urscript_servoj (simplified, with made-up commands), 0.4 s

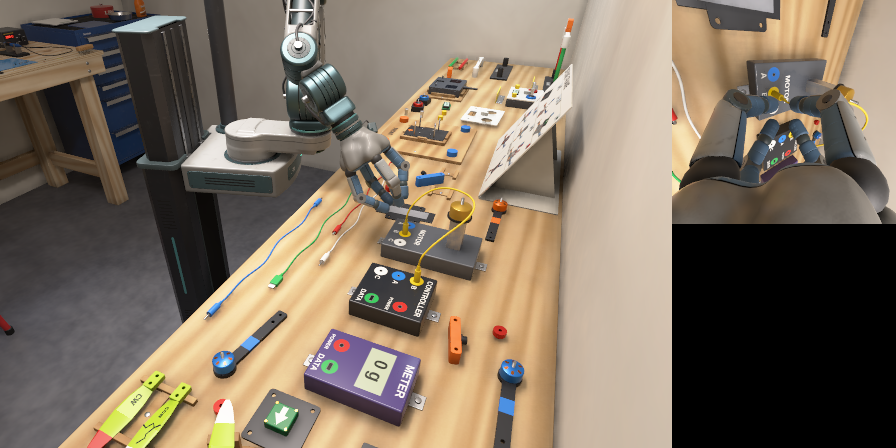R joints 1 83 0 136 -37 23 -4, 448 -294 115, 58 -18 -80, 37 -81 45, 28, tips 0 -23 157, 24 0 158, 0 23 158, -23 0 157. Torso joints 576. Base. Camera 428 -1092 570, -10 83 -55, 99 13 1
servoj([0.0242, 1.4421, -0.0071, 2.3683, -0.6491, 0.4031, -0.0636])
rq_move(211)
set_thumb([0.000, -0.023, 0.157])
set_index([0.024, 0.000, 0.158])
set_middle([0.000, 0.023, 0.158])
set_ring([-0.023, 0.000, 0.157])
set_torso([0.576])
set_base([0.000, 0.000, 0.0000])

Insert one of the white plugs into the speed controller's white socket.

servoj([0.1107, 1.4853, -0.1331, 2.2776, -0.7917, 0.6335, -0.6299])
rq_move(198)
set_thumb([0.000, -0.028, 0.157])
set_index([0.028, 0.000, 0.158])
set_middle([0.000, 0.027, 0.158])
set_ring([-0.028, 0.000, 0.157])
set_base([0.000, 0.000, -0.0003])
